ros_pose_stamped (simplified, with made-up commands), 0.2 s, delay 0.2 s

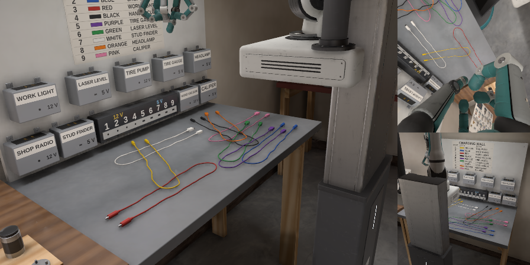R 359 254 466, 0 0 -100, 0 100 0, 19, tips 0 2 146, 24 -8 109, 15 21 110, -15 21 110, -25 -8 109. Base. Camera -306 942 526, 60 -71 -36, -78 -63 -5
pose: {position: {x: 0.3591, y: 0.2542, z: 0.4656}, orientation: {x: 0.000, y: -1.000, z: 0.001, w: 0.000}}
gripper: {position: 0.0194}
thumb: {thumb_x: 0.0000, thumb_y: 0.0017, thumb_z: 0.1459}
index: {index_x: 0.0244, index_y: -0.0078, index_z: 0.1091}
middle: {middle_x: 0.0154, middle_y: 0.0209, middle_z: 0.1105}
ring: {ring_x: -0.0150, ring_y: 0.0206, ring_z: 0.1098}
little: {little_x: -0.0246, little_y: -0.0077, little_z: 0.1089}
base: {forward: 0.0000, left: 0.0000, turn_left: 0.000}

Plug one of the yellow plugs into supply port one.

pose: {position: {x: 0.3590, y: 0.2542, z: 0.4656}, orientation: {x: 0.000, y: -1.000, z: 0.001, w: 0.000}}
gripper: {position: 0.0123}
thumb: {thumb_x: 0.0000, thumb_y: -0.0002, thumb_z: 0.1465}
index: {index_x: 0.0260, index_y: -0.0080, index_z: 0.1081}
middle: {middle_x: 0.0124, middle_y: 0.0171, middle_z: 0.1120}
ring: {ring_x: -0.0123, ring_y: 0.0170, ring_z: 0.1113}
little: {little_x: -0.0262, little_y: -0.0088, little_z: 0.1079}
